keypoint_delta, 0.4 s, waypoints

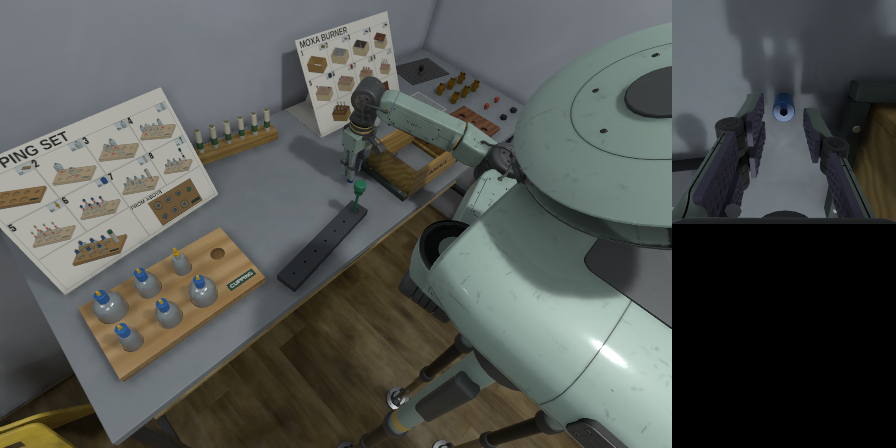R 135 738 786, 0 100 0, 70 0 72, 33. Base. Camera 1610, 9 79 61, 99 -11 0

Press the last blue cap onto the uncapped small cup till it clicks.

R500523500500499500500499500 B500500500
